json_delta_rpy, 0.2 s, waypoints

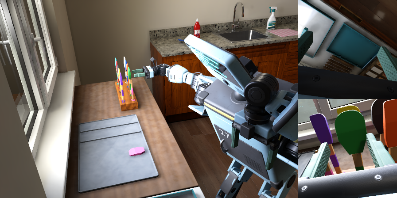R 117 -883 218, 94 -33 3, -33 -95 -1, 62. L 353 238 385, 0 0 -100, 0 100 0, 110. Base. Camera 908 603 903, -45 -76 -47, -84 54 -6

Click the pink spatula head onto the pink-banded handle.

{"right": {"position": {"x": 38.8, "y": 153.3, "z": -50.0}, "rotation": {"roll": 11.2, "pitch": 1.3, "yaw": 33.7}}, "left": {"position": {"x": 0.4, "y": -0.6, "z": 0.1}, "rotation": {"roll": -0.1, "pitch": 0.0, "yaw": 0.0}}, "base": {"forward": -0.1, "left": -0.4, "turn_left": 0.0}}
